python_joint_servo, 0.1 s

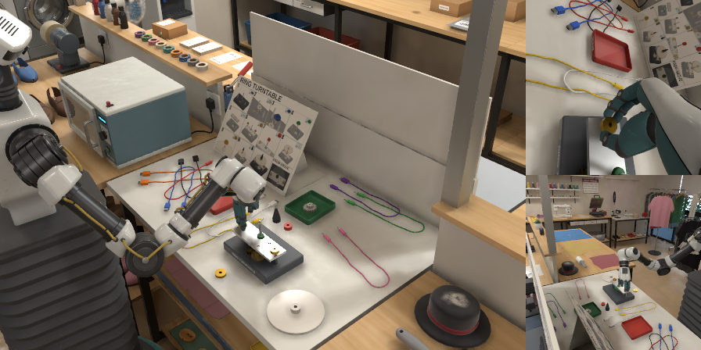R joints 27 26 99 62 -104 -50, 482 -272 949, -1 -1 -100, 37 93 -1, 18, tips 16 29 124, 24 62 125, 6 62 125, -10 41 57, -22 42 51. Torso joints 390. Camera -88 -1423 1955, 41 73 -55, 86 -52 -5
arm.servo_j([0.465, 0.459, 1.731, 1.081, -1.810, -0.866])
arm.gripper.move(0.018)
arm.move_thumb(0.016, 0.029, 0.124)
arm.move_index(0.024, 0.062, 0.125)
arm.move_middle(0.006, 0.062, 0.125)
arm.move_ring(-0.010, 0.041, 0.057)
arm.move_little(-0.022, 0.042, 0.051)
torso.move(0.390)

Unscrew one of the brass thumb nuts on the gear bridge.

arm.servo_j([0.537, 0.434, 1.632, 1.126, -1.922, -1.059])
arm.gripper.move(0.016)
arm.move_thumb(0.016, 0.028, 0.124)
arm.move_index(0.024, 0.063, 0.125)
arm.move_middle(0.006, 0.063, 0.125)
arm.move_little(-0.022, 0.041, 0.052)
